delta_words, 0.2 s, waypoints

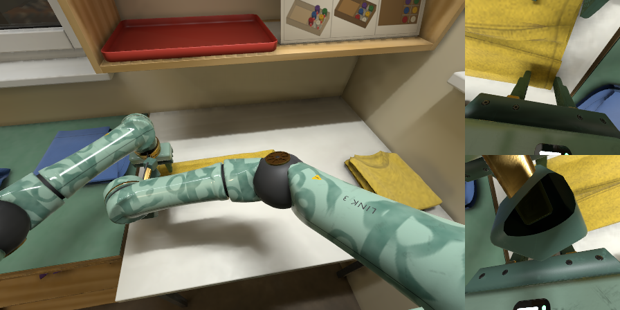R -213 532 292, -6 87 48, 99 -1 14, 46. L -237 536 404, -3 98 19, -99 0 -16, 46. Base. Head -9 49. Camera 1318, 0 75 66, 100 0 0

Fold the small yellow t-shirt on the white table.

R left 1 down 3 tipaway 0 L down 3 tipaway 0
